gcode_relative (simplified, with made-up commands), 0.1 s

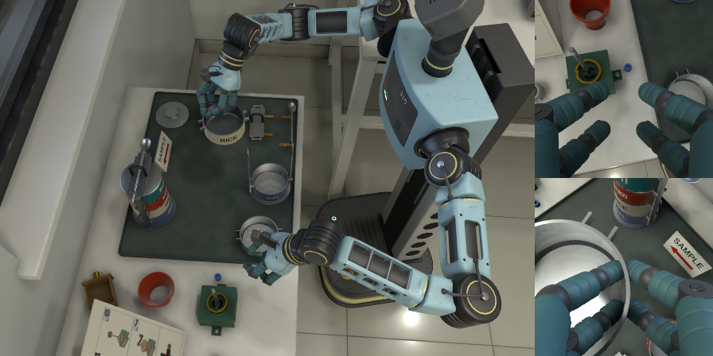R 573 -74 263, 44 37 -82, 63 -77 -1, 0, tips 19 -5 130, 19 7 130, -19 7 130, -19 -6 130. L 511 328 235, 52 -23 -82, -40 -92 0, 21, tips 18 19 131, 19 -19 131, -19 -19 131, -19 19 131. Base. Camera 548 710 1260, -8 -50 -87, -99 15 0

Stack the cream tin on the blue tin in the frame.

T1 G91 G1 X-20.0 Y10.0 Z0.3 A0.4 B0.6 C-0.7 S0.1
